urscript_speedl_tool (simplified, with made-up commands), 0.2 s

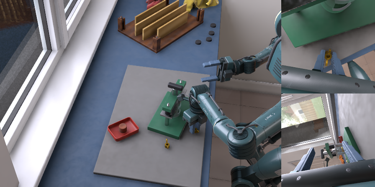R 296 1180 1380, -97 1 -23, 1 100 0, 76. L 235 1268 1122, 1 100 1, 81 -1 58, 18. Base. Camera 1305, 1 69 72, 100 -1 0

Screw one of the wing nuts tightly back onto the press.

right: speedl(in_tool([0.000, 0.000, 0.000, 0.00, 0.00, 0.00]), a=5)
right: rq_move(80)
left: speedl(in_tool([-0.001, -0.002, -0.168, 0.00, 0.00, 0.00]), a=5)
left: rq_move(255)
set_base([0.000, 0.000, 0.00])
